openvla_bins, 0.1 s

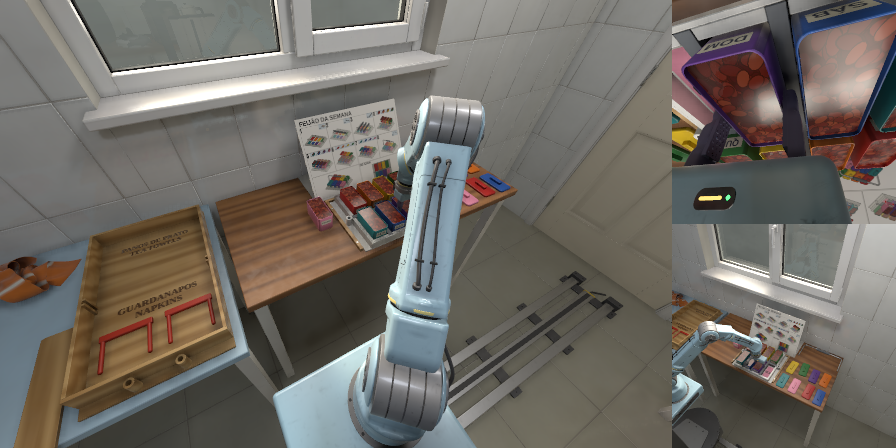R 220 -51 887, -1 70 72, -89 32 -32, 53. Base. Camera 661, 0 -69 -72

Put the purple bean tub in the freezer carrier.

128 128 128 128 128 128 240 128 128 128
